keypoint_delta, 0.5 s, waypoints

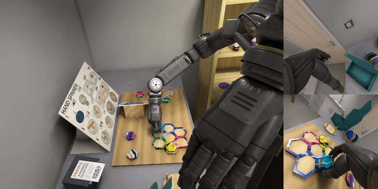R 12 694 635, 0 100 0, -9 0 -100, 42, tips 13 12 105, 20 66 105, 5 66 105, -9 36 47, -18 35 43. L 71 230 145, 0 100 0, 82 0 57, 81, tips 13 10 103, 18 -89 104, 3 -90 105, -11 -90 102, -24 -88 86. Base. Camera 749, -6 61 79, 100 10 0

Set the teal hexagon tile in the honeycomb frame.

R497512491496500485507499515t501512499i499493499m500495499r500500500l500500500 L500500500500500501500500501 B500500500
